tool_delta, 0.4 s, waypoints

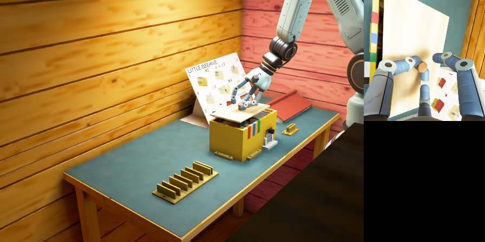R 205 491 1319, -58 82 -3, -46 -29 84, 25, tips 0 -17 146, 22 13 147, -15 10 147. Base. Camera 663, -1 39 92, 100 3 0

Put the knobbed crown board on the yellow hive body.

R489496498501499500485t500506497i500500500m506492496
